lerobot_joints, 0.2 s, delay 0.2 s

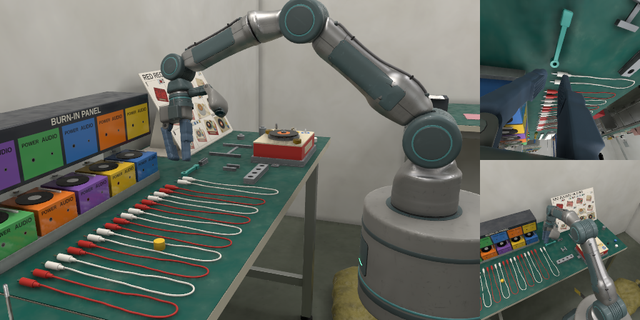R joints 6 44 71 20 79 -95, 651 17 60, -18 37 -91, -97 9 23, 24. Torso joints 18. Base. Camera 205 1052 382, 26 -92 -29, -96 -27 -1
{"j1.pos": 6.4, "j2.pos": 43.5, "j3.pos": 71.2, "j4.pos": 20.5, "j5.pos": 79.1, "j6.pos": -95.1, "grip.pos": 26, "t1.pos": 17.8, "forward.pos": 0.0, "left.pos": 0.0, "turn_left.pos": 0.0}

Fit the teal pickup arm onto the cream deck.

{"j1.pos": 6.4, "j2.pos": 44.0, "j3.pos": 72.5, "j4.pos": 20.7, "j5.pos": 76.9, "j6.pos": -95.8, "grip.pos": 26, "t1.pos": 17.9, "forward.pos": 0.2, "left.pos": -0.2, "turn_left.pos": 0.0}
